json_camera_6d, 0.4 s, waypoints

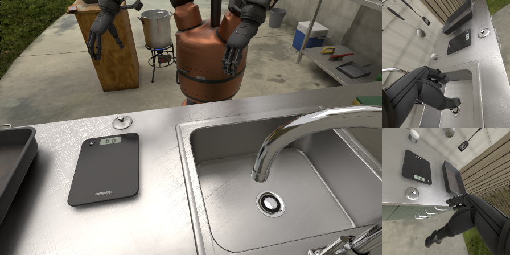R -267 -249 692, 2 72 70, -57 58 -58, 81, tips 13 -10 103, 18 89 104, 3 90 105, -11 90 102. L 118 -175 598, 3 71 70, 59 -57 56, 47, tips 13 -11 104, 18 -69 105, 3 -72 105, -10 -71 102. Camera 1399, -2 -72 -70
{"right": {"position": [-0.267, -0.249, 0.692], "rotation": [0.819, 0.387, -0.424, -0.574, 0.580, -0.578], "gripper": 0.081, "thumb": [0.013, -0.010, 0.103], "index": [0.018, 0.089, 0.104], "middle": [0.003, 0.090, 0.105], "ring": [-0.011, 0.090, 0.102]}, "left": {"position": [0.118, -0.175, 0.598], "rotation": [-0.803, -0.402, 0.439, 0.595, -0.573, 0.564], "gripper": 0.047, "thumb": [0.013, -0.011, 0.104], "index": [0.018, -0.069, 0.105], "middle": [0.003, -0.072, 0.105], "ring": [-0.010, -0.071, 0.102]}}

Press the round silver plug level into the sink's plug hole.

{"right": {"position": [-0.325, -0.264, 0.708], "rotation": [0.818, 0.387, -0.425, -0.574, 0.580, -0.578], "gripper": 0.081, "thumb": [0.013, -0.010, 0.103], "index": [0.018, 0.089, 0.104], "middle": [0.003, 0.090, 0.105], "ring": [-0.011, 0.090, 0.102]}, "left": {"position": [0.023, -0.154, 0.609], "rotation": [-0.818, -0.387, 0.425, 0.574, -0.580, 0.578], "gripper": 0.046, "thumb": [0.013, -0.010, 0.104], "index": [0.018, -0.068, 0.105], "middle": [0.003, -0.068, 0.105], "ring": [-0.010, -0.069, 0.102]}}
